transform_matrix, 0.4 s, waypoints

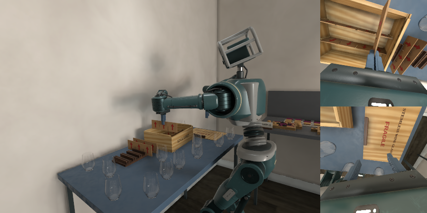R 339 -235 979, 1 1 -100, 34 -94 0, 76. L 512 112 970, 0 0 -100, -7 100 0, 2. Base. Camera -281 1076 1281, 64 -75 -15, -77 -64 -4
right matrix: 0.941 0.339 0.009 0.339 0.339 -0.941 0.005 -0.235 0.010 -0.002 -1.000 0.979; gripper: 0.076
left matrix: -0.998 -0.068 0.001 0.512 -0.068 0.998 0.003 0.112 -0.001 0.003 -1.000 0.970; gripper: 0.002
base: 0.000 0.000 0.000

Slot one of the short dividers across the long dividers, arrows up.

left matrix: -0.998 -0.068 0.001 0.514 -0.068 0.998 0.003 0.112 -0.001 0.003 -1.000 0.918; gripper: 0.000
